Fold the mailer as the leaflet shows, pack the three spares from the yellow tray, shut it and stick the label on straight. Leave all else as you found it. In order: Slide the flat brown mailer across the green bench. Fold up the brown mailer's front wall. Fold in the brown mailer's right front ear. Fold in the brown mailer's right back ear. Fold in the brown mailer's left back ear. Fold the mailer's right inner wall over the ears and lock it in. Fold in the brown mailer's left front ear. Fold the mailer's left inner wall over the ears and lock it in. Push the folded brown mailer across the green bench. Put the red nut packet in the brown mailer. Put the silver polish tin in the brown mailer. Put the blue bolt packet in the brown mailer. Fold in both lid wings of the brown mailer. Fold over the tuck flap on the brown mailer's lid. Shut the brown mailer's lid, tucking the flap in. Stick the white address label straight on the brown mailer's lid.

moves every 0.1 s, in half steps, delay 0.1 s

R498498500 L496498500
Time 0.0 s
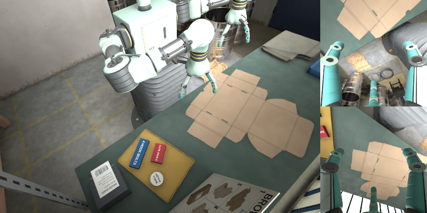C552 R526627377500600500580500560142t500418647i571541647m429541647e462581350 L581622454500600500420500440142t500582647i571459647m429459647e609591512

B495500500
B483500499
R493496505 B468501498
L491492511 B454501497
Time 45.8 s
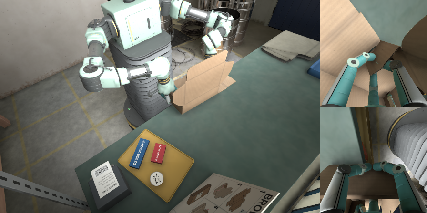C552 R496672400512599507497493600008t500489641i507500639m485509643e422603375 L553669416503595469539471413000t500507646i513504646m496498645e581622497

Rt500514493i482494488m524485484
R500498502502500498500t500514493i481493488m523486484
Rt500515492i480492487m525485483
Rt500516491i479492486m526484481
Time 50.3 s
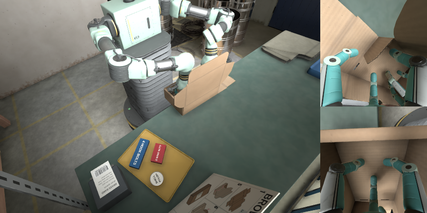C552 R518673402501600499498501600051t500467646i529517646m472517646e451601384 L552660420500595469519469407081t500549646i542476647m458476647e583615501

Rt500508498i491495498m509494498 L493444564497528514500
Rt500509497i489493497m509494497 L492452580493512529500
Rt500507499i493496499m505497499 L491462590494500542500
Rt500504500i499499500m501499500 L490468593493496548500
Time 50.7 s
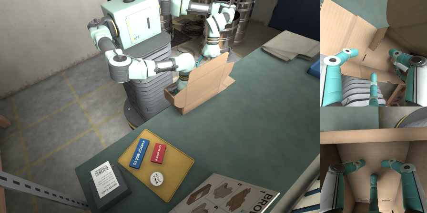C552 R518674401500600498498502600035t500471644i521513643m480512643e451601384 L551652430488594467508468406081t500548646i542476647m458476647e587614514

Rt500501501i503501502m497502502 L488474591493494548500
Rt500500501i504502502m495503502 L487488583493498548500
Rt500499502i505503503m494503503 L487508567491506547500
Ri506503503m493504503 L489530549489514545500
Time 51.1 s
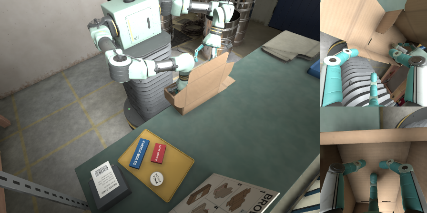C552 R518674401501600497498503600034t500470644i520512643m481511643e451601384 L548648445464586463519467407081t500548646i542476647m458476647e587619533

Rt500499502i507504503m493504503 L488550533488522541500
Rt500499502 L490552519488522533500
Rm493504503 L493538509
Rt500498502
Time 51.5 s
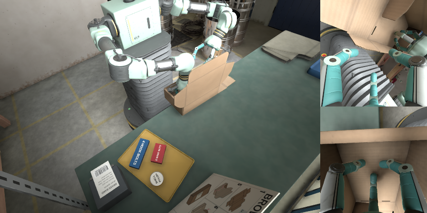C552 R518674401501600497498503600036t500470645i521512644m479512644e451601384 L546655450442573463516465408081t500548646i542476647m458476647e585626541

L498504500498502502500
Rt500498501m493504502
Ri506504502
L498498496
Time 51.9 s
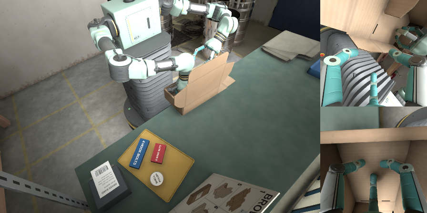C552 R518674401501600498498502600038t500469645i522512644m478512644e451601384 L546656451440571463515464408081t500548646i542476647m458476647e585626542

Ri506504503 L501498474500498500500
L503498448500494500500
L508498424
L509498414
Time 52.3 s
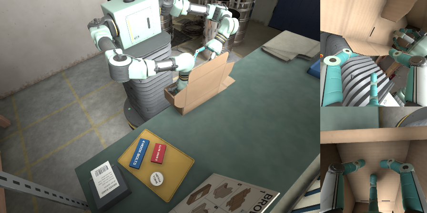C552 R518674401501600498498502600039t500469645i522512644m477512644e451601384 L546656444441571461517464408081t500548646i542475647m458476647e585628536

L499496411
L483496412500498500500
L460496421i499502500
L441496433
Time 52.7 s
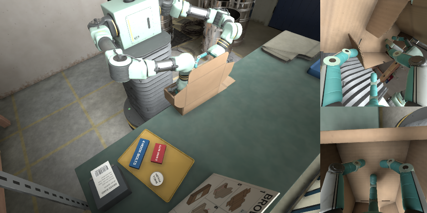C552 R518674401501600498498502600039t500469645i522512644m477512644e451601384 L545656430441571461518465408081t500548646i542474647m458476647e584629521

L424498454i499503500
L416498473
L422500494
L435500507
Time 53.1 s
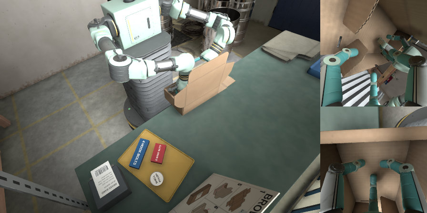C552 R518674401501600498498502600039t500469645i522512644m477513644e451601384 L533656424441571461518465408081t500548646i543476647m458476647e582632513

L457500510i497501499
hold
hold
Li498500500
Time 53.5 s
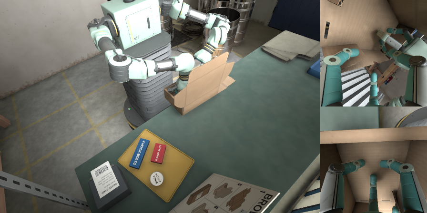C552 R518674401501600498498502600039t500469645i522512644m477513644e451601384 L527656425441571461518464408080t500548646i541478646m458476647e582633513

Li498499500
hold
Li498499501
Li499499501
